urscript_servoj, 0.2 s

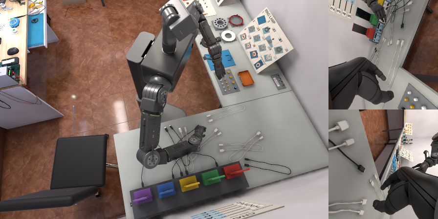R joints 20 61 -63 108 107 -30 -131, 373 -148 886, 58 35 -74, -53 85 0, 15, tips 13 20 104, 13 59 105, 5 36 62, -8 34 55, -18 32 50. L joints -40 68 2 138 38 -35 -23, 336 256 968, 39 18 -90, -42 91 0, 16, tips 13 -19 105, 13 -59 105, 5 -36 62, -8 -34 55, -18 -33 50. Torso joints 858. Base. Camera 278 -554 2103, -16 34 -93, 91 40 -1
servoj([0.3576, 1.0657, -1.1060, 1.8849, 1.8603, -0.5163, -2.2938]) # right
rq_move(207) # right
set_thumb([0.013, 0.020, 0.104]) # right
set_index([0.013, 0.059, 0.105]) # right
set_middle([0.005, 0.036, 0.062]) # right
set_ring([-0.008, 0.034, 0.055]) # right
set_little([-0.018, 0.032, 0.050]) # right
servoj([-0.7063, 1.1898, 0.0373, 2.4048, 0.6591, -0.6107, -0.4075]) # left
rq_move(205) # left
set_thumb([0.013, -0.019, 0.105]) # left
set_index([0.013, -0.059, 0.105]) # left
set_middle([0.005, -0.036, 0.062]) # left
set_ring([-0.008, -0.034, 0.055]) # left
set_little([-0.018, -0.033, 0.050]) # left
set_torso([0.858])
set_base([0.000, 0.000, 0.0000])

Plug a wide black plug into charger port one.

servoj([0.3487, 0.9565, -1.1264, 1.8015, 1.8884, -0.7128, -2.5354]) # right
set_middle([0.005, 0.037, 0.061]) # right
set_little([-0.017, 0.032, 0.049]) # right
set_index([0.012, -0.059, 0.105]) # left
set_middle([0.005, -0.037, 0.062]) # left
